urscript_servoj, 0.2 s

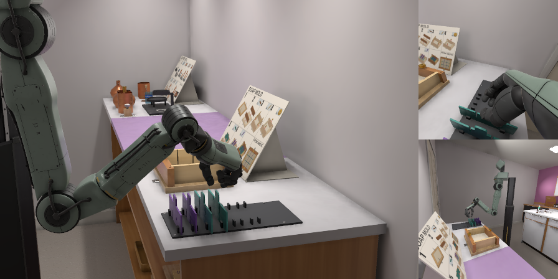R joints -34 1 130 29 -93 12, 355 362 118, -34 37 -87, 73 68 0, 14, tips 20 40 148, 31 73 150, 8 73 150, -14 48 80. Torso joints 686. Base. Camera 984 -833 559, -46 85 -24, 88 48 -1
servoj([-0.5852, 0.0181, 2.2615, 0.5144, -1.6186, 0.2181])
rq_move(225)
set_thumb([0.020, 0.040, 0.148])
set_index([0.031, 0.073, 0.150])
set_middle([0.008, 0.073, 0.150])
set_ring([-0.014, 0.048, 0.080])
set_torso([0.686])
set_base([0.000, 0.000, 0.0000])

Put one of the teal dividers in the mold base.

servoj([-0.5852, 0.0102, 2.2535, 0.5137, -1.6046, 0.2101])
rq_move(224)
set_base([0.000, 0.000, -0.0005])
